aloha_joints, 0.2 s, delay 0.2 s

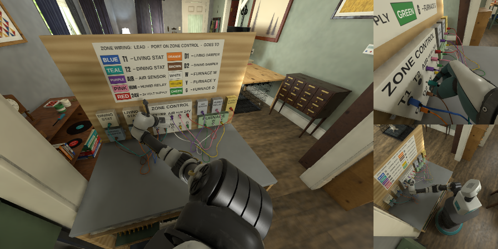R joints 26 28 75 -29 -98 137, 460 -604 1045, 44 -53 -73, -77 -64 0, 2, tips 17 35 124, 16 58 125, 7 45 63, -10 43 56, -22 42 51. Torso joints 443. Base. Head -63 39. Camera 31 -82 1557, 35 -69 -63, -89 -45 0
[0.461, 0.496, 1.311, -0.513, -1.714, 2.392, 0.02, 0.017, 0.035, 0.124, 0.016, 0.058, 0.125, 0.007, 0.045, 0.063, -0.010, 0.043, 0.056, -0.022, 0.042, 0.051, 0.443, 0.000, 0.000, 0.000, -1.100, 0.680]

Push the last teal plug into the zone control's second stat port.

[0.501, 0.513, 1.272, -0.466, -1.703, 2.326, 0.00, 0.017, 0.044, 0.121, 0.017, 0.049, 0.122, 0.006, 0.045, 0.063, -0.010, 0.043, 0.056, -0.022, 0.042, 0.051, 0.443, 0.000, 0.000, 0.000, -1.100, 0.680]
